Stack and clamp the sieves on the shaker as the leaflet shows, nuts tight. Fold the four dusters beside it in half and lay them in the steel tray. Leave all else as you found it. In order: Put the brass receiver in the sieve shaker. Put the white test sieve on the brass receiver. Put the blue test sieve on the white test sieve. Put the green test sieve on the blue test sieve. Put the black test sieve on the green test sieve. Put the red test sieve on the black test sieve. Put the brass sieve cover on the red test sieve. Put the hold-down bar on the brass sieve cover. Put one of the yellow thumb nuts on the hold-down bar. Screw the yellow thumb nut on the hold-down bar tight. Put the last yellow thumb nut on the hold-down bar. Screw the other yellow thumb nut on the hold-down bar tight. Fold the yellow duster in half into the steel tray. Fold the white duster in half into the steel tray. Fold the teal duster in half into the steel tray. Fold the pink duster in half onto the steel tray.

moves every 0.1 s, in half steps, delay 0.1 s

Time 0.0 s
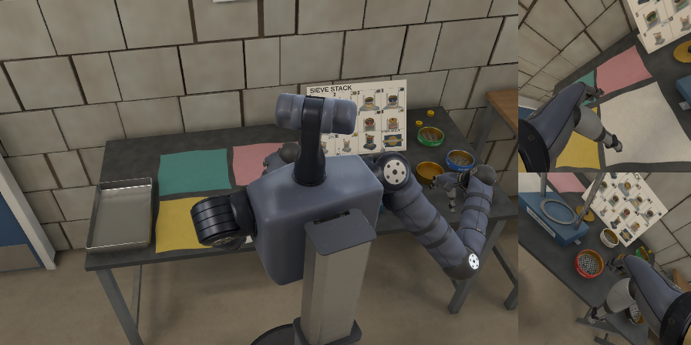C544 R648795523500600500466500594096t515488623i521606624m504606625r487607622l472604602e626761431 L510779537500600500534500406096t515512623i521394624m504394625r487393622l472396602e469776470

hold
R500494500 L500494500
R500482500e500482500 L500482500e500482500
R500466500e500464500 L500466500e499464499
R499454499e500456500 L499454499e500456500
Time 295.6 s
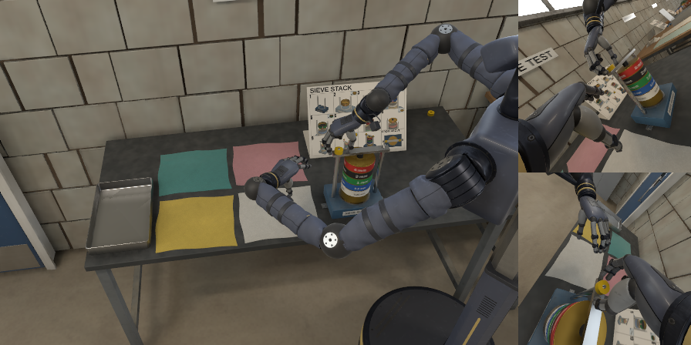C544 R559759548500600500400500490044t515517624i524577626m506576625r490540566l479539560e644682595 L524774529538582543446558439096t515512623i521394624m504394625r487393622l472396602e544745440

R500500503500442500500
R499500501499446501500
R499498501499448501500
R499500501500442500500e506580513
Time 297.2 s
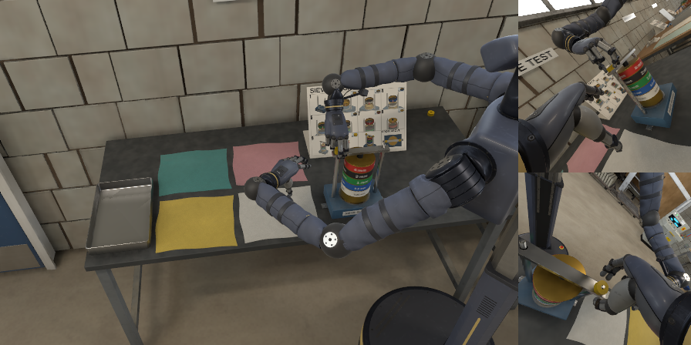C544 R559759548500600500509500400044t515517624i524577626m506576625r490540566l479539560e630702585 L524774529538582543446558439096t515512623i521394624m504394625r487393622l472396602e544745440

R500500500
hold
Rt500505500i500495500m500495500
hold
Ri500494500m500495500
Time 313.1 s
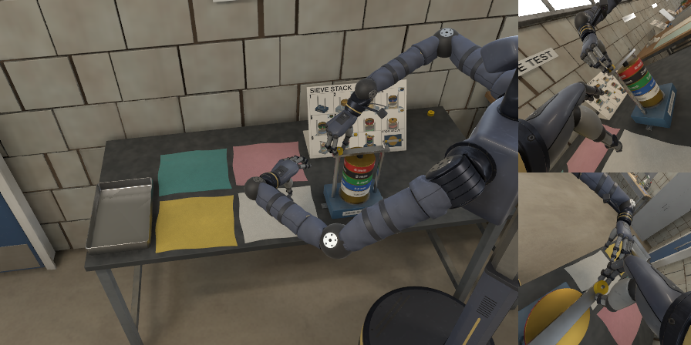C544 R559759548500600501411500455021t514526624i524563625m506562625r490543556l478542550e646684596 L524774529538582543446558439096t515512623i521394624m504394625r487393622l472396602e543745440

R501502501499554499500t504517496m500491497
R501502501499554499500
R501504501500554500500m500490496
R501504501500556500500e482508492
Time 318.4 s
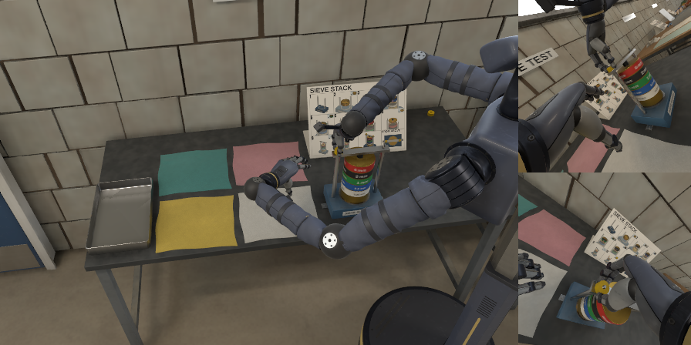C544 R559759549500600501500499600019t513528624i525561625m506563625r490543555l478542550e619694573 L524774529538582543446558439096t515512623i521394624m504394625r487393622l472396602e544745439

Rt504509498i499496499m500494498
Rt500499500i500501500m500501500
R504500502499502499500t500498500i500502500m501502500
Rt501497500i500504500m500503500
Rt501497500i500504500m500504500
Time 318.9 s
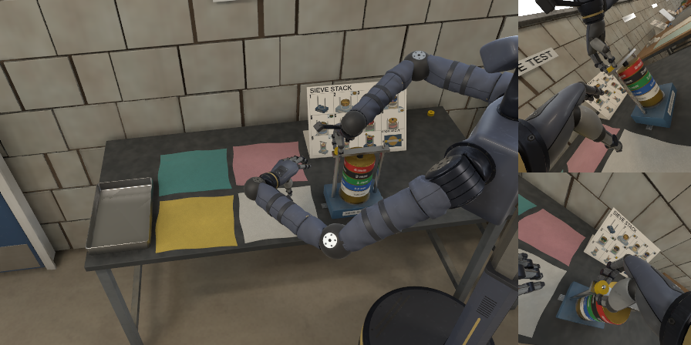C544 R559759549500600500500500600025t513524624i526564625m506565625r490543555l478542550e619694574 L524774529538582543446558439096t515512623i521394624m504394625r487393622l472396602e544745440

Rt501490500i499513500m500511500r500498504l500498504
Rt501491500m500510500l500499503
Rt501494500i498509500r500498507l501498506
Rt501499500r500500504l500499503
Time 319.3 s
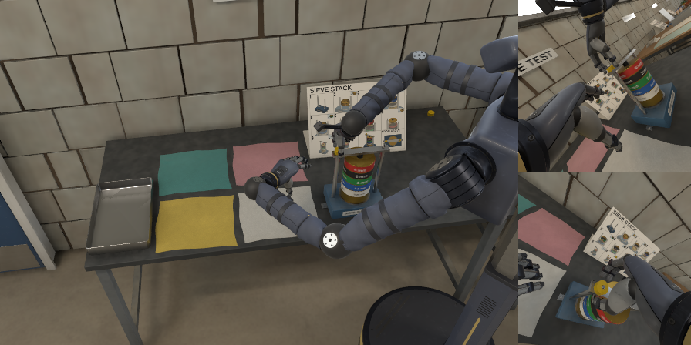C544 R559759549500600500501500600045t514516624i525576625m506576626r490541560l478540554e619694573 L524774529538582543446558439096t515512623i521394624m504394625r487393622l472396602e544745440

Rr500500503e501508501 Le500498500
R499500499r500500502l500500502
R499500499500498500500e500514500
R499498499500488500500r500500502
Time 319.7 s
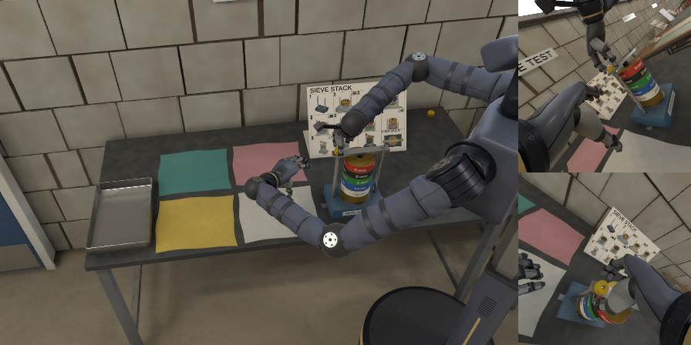C544 R559759549501600500500500600045t515516624i524577625m506577626r490541564l478540557e619696574 L524774529538582543446558439096t515512623i521394624m504394625r487393622l472396602e543745439

R500498500500476500500r500500502l500500502
R501498501500462500500
R501500501499450501500
R501500499499438501500r500499501
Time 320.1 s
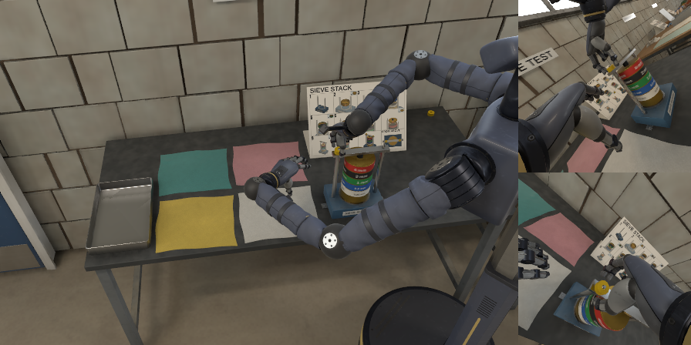C544 R559759549500600500473500596045t515516624i524577625m506577626r490541565l478539559e623695579 L524774529538582543446558439096t515512623i521394624m504394625r487393622l472396602e543745439

R501500499500432500500
R501500501500430500500
R501500501499428501500
R501500501499428501500
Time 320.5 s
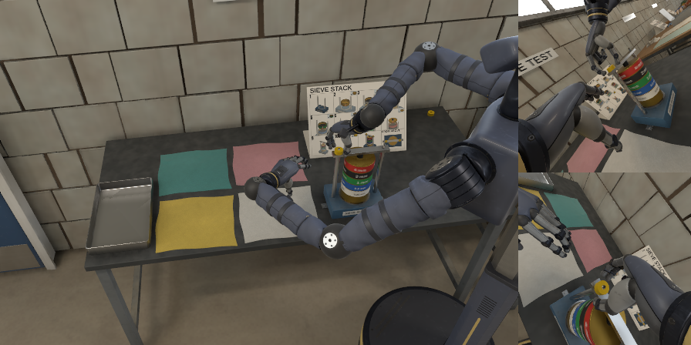C544 R559759549500600500427500568045t515516624i524577625m506577626r490540566l478539559e633693588 L524774529538582543446558439096t515512623i521394624m504394625r487393622l472396602e543745439

R501500501499430501500e548490535
R500500500500440500500
R500500500500452500500
R500500500499466501500
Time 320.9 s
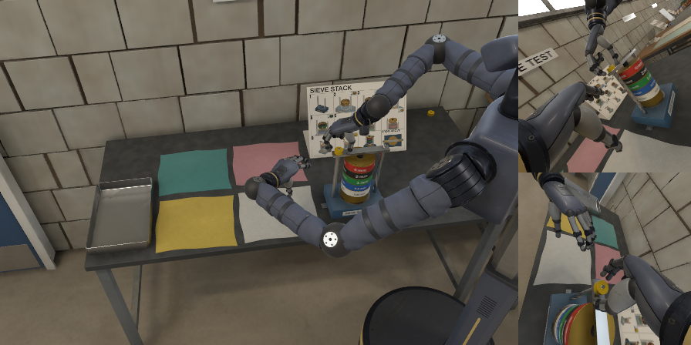C544 R559759549500600501405500533045t515516624i524577625m506577626r490540566l478539559e640691593 L524774529538582543446558439096t515512623i521394624m504394625r487393622l472396602e544745440

R500500500499478501500
R500500500499488501500
hold
hold
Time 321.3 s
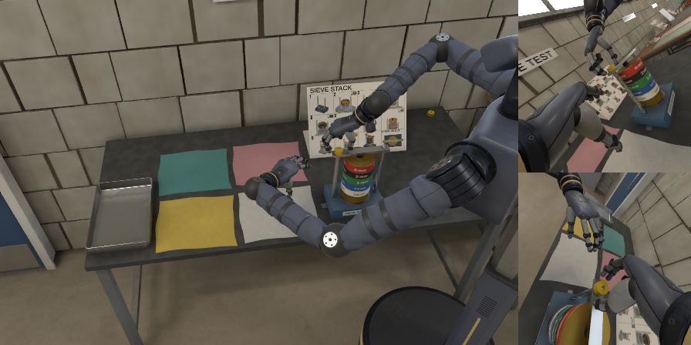C544 R559759549499600500402499518045t515517624i524577625m506577626r490540566l478539559e644691596 L524774529538582543446558439096t515512623i521394624m504394625r487393622l472396602e544745440

hold
Rt500505500i500496500m500494499
hold
Ri500496500m500495500
Rt500504500i500496500m500496500
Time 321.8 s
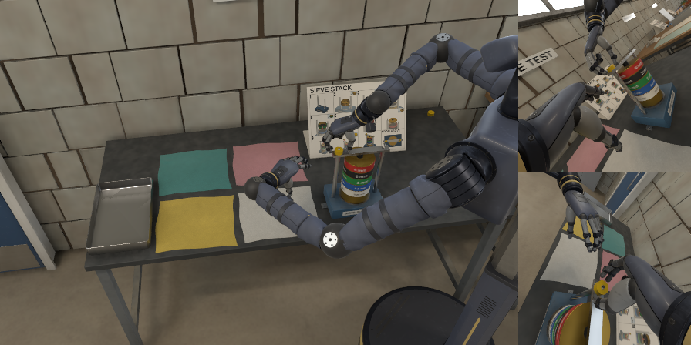C544 R559759549499600500402499518037t515520624i524573625m506571625r490540566l478539559e644691596 L524774529538582543446558439096t515512623i521394624m504394625r487393622l472396602e544745440

Rt500504500i500496500m500496500
Rt500504500i500496500m500495500
Rt500504500i500496500m500496500
Rt500504500i500496500m500496500
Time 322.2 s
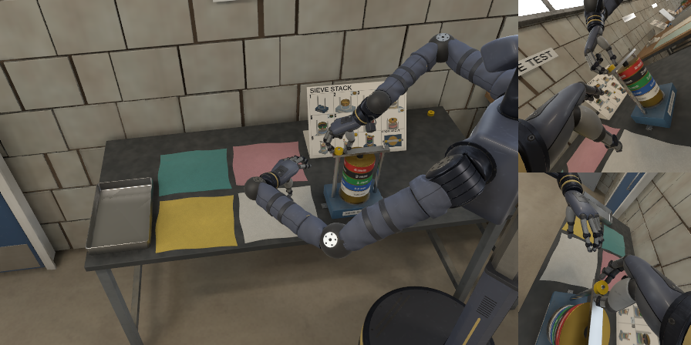C544 R559759549499600500402499518029t515523624i524568625m506566625r490540566l478539559e644691596 L524774529538582543446558439096t515512623i521394624m504394625r487393622l472396602e544745440

Rt500505500i500496500m500495500
Rt499500500i500496500
Ri500496500m501500500
Ri500496500
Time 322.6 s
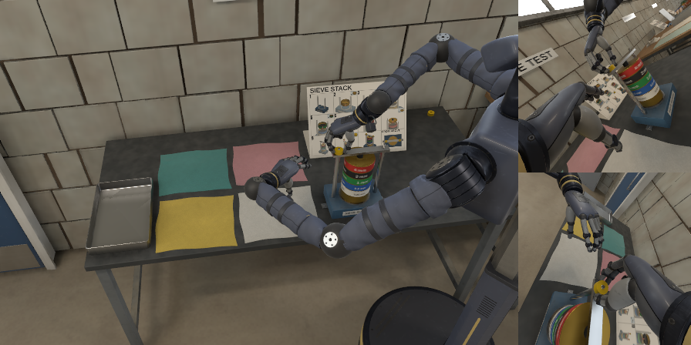C544 R559759549499600500402499518025t515524625i524564625m506563626r490540566l478539559e644691596 L524774529538582543446558439096t515512623i521394624m504394625r487393622l472396602e544745440

Rt500503499i500501500m500499499
Rt501516496i499496498m499493497r500500498l501500499
Rt503528491i498489496m499487495r500500497l501500497
Rt504535487i498484494m499483493
Rr500500497
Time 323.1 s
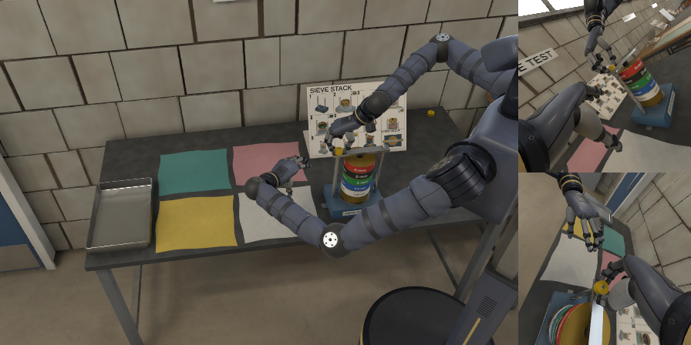C544 R559759549499600500402499518021t515526624i523563625m506563625r490540564l479540558e644691596 L524774529538582543446558439096t515512623i521394624m504394625r487393622l472396602e544745440

Rr500500497l500500498
Rt503533487l501500498
Rr500500497l501501498
Rr500500497l500501498
R500500500500504500500t501525492i498489497m500488495l500500498
